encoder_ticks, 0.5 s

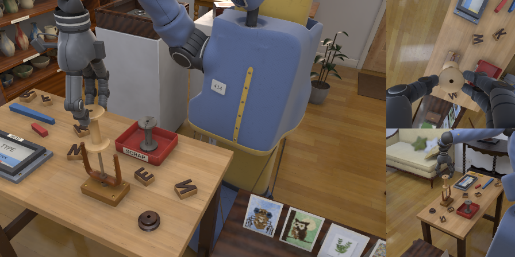R joints 151 19 -127 97 -73 54 -51, 701 -93 271, 0 0 -100, -88 -47 0, 48, tips 0 -36 176, 15 35 178, -15 35 178. Torso joints 407. Base. Camera 1063 384 646, -69 -41 -60, -54 84 4
3764,2261,601,3149,1217,2665,1467,48,0,-36,176,15,35,178,-15,35,178,407,0,0,2048

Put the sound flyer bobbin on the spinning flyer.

3758,2266,605,3157,1221,2656,1477,34,0,-15,170,15,18,174,-15,19,174,407,0,0,2048
